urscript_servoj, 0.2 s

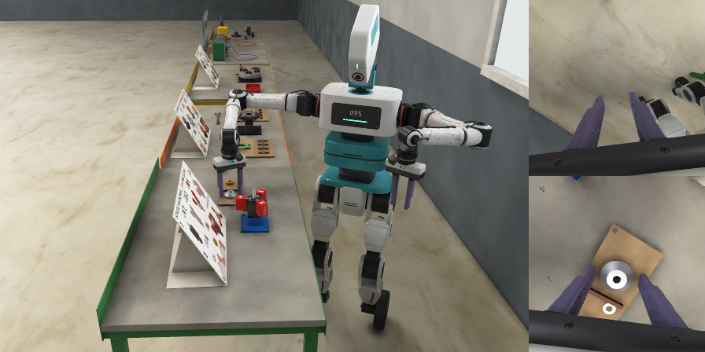R joints 102 83 -114 102 -91 77 154, 390 -467 30, 0 0 -100, 71 -70 0, 74. L joints 95 50 -87 103 95 -96 33, 459 240 148, 0 0 -100, -34 -94 0, 43. Torso joints 377. Base. Camera 2085 325 989, -85 -32 -43, -35 94 0
servoj([1.7754, 1.4444, -1.9953, 1.7880, -1.5920, 1.3500, 2.6934]) # right
rq_move(107) # right
servoj([1.6605, 0.8773, -1.5122, 1.7936, 1.6553, -1.6780, 0.5716]) # left
rq_move(170) # left
set_torso([0.377])
set_base([0.000, 0.000, 0.0000])

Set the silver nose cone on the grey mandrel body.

servoj([1.7698, 1.4420, -1.9975, 1.7850, -1.5931, 1.3425, 2.6930]) # right
rq_move(187) # right
servoj([1.6603, 0.8767, -1.5123, 1.7927, 1.6552, -1.6781, 0.5715]) # left
